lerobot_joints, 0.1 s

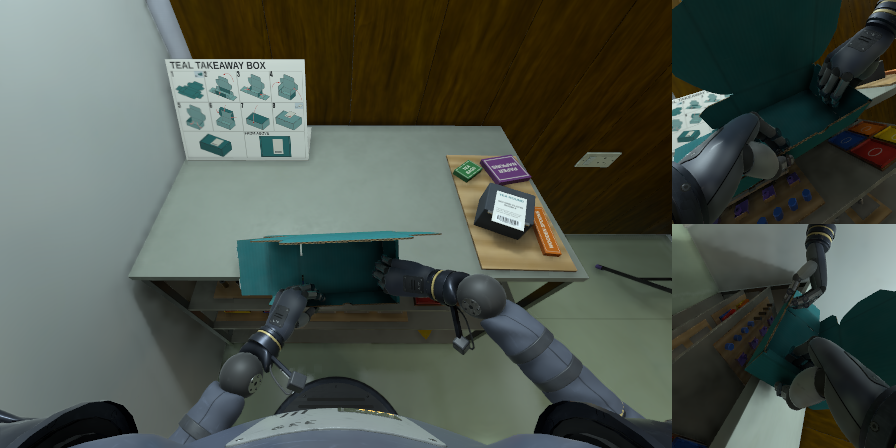R joints -10 39 -23 126 -136 46 106, 409 -135 842, 67 1 -74, -4 100 -2, 14, tips 14 36 122, 21 65 125, 4 65 125, -12 65 121, -27 64 109. L joints -31 16 -23 116 20 -7 1, 354 42 810, 45 -49 -75, -80 16 -58, 0, tips 15 -40 124, 22 -52 125, 4 -51 125, -12 -49 121, -27 -49 109. Torso joints 737. Base. Head 0 54. Camera 122 0 1438, 59 0 -81, 0 -100 0
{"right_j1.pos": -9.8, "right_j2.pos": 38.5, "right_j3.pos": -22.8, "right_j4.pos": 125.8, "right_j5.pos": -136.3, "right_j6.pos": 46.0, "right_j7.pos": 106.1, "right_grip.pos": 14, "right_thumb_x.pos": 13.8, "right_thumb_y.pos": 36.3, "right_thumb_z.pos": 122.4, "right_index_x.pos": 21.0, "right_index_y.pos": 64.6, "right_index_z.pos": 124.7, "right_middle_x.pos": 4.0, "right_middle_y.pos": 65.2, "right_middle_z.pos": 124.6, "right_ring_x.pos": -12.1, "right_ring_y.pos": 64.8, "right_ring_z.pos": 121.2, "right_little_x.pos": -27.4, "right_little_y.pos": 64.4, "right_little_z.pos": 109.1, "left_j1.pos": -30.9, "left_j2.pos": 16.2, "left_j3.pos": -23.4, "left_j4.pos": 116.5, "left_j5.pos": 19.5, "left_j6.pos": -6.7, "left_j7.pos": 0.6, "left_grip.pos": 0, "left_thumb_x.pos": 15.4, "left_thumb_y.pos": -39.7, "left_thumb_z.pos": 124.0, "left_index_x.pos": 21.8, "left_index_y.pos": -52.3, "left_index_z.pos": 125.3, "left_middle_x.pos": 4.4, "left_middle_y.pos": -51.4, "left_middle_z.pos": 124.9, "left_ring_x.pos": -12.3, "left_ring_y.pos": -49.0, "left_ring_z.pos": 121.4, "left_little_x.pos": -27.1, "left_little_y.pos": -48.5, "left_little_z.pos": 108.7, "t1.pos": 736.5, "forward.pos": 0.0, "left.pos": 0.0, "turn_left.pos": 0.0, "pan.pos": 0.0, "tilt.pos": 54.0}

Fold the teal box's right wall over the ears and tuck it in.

{"right_j1.pos": -8.9, "right_j2.pos": 41.5, "right_j3.pos": -23.4, "right_j4.pos": 124.3, "right_j5.pos": -128.5, "right_j6.pos": 42.8, "right_j7.pos": 102.2, "right_grip.pos": 0, "right_thumb_x.pos": 17.7, "right_thumb_y.pos": 67.8, "right_thumb_z.pos": 106.4, "right_index_x.pos": 20.4, "right_index_y.pos": 45.5, "right_index_z.pos": 117.6, "right_middle_x.pos": 4.9, "right_middle_y.pos": 55.0, "right_middle_z.pos": 120.2, "right_ring_x.pos": -11.7, "right_ring_y.pos": 59.9, "right_ring_z.pos": 119.9, "right_little_x.pos": -27.5, "right_little_y.pos": 64.3, "right_little_z.pos": 109.1, "left_j1.pos": -30.6, "left_j2.pos": 16.1, "left_j3.pos": -23.4, "left_j4.pos": 116.3, "left_j5.pos": 19.5, "left_j6.pos": -7.1, "left_j7.pos": 0.6, "left_grip.pos": 0, "left_thumb_x.pos": 17.2, "left_thumb_y.pos": -78.7, "left_thumb_z.pos": 101.0, "left_index_x.pos": 18.9, "left_index_y.pos": -32.1, "left_index_z.pos": 115.2, "left_middle_x.pos": 4.2, "left_middle_y.pos": -46.2, "left_middle_z.pos": 122.8, "left_ring_x.pos": -11.5, "left_ring_y.pos": -44.9, "left_ring_z.pos": 119.5, "left_little_x.pos": -26.9, "left_little_y.pos": -48.3, "left_little_z.pos": 108.4, "t1.pos": 736.4, "forward.pos": 0.0, "left.pos": 0.0, "turn_left.pos": 0.0, "pan.pos": 0.0, "tilt.pos": 54.0}
